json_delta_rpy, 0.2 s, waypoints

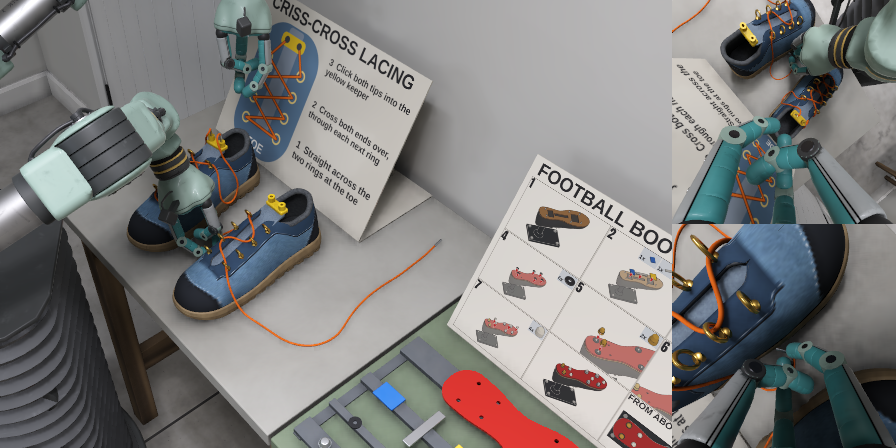R 463 90 24, 33 -29 -90, -68 59 -44, 16, tips 0 24 115, 10 6 147, -10 6 147. L 529 252 227, -14 -33 -93, -86 -42 28, 21, tips 0 -28 103, 12 -7 147, -12 -6 147. Base. Camera 543 -878 1000, 9 71 -70, 99 -13 0

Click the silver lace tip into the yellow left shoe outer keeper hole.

{"right": {"position": {"x": 0.9, "y": 0.0, "z": -5.4}, "rotation": {"roll": 0.1, "pitch": 0.1, "yaw": 0.0}, "thumb": {"thumb_x": 0.0, "thumb_y": 0.0, "thumb_z": 0.1}, "index": {"index_x": 0.2, "index_y": 0.3, "index_z": -0.2}, "middle": {"middle_x": -0.1, "middle_y": 0.8, "middle_z": 0.1}}, "left": {"position": {"x": 0.0, "y": -0.1, "z": 0.0}, "thumb": {"thumb_x": 0.0, "thumb_y": 0.0, "thumb_z": -2.0}, "index": {"index_x": -0.1, "index_y": 0.0, "index_z": 0.0}, "middle": {"middle_x": 0.1, "middle_y": 0.0, "middle_z": 0.0}}, "base": {"forward": -0.1, "left": 0.0, "turn_left": 0.0}}
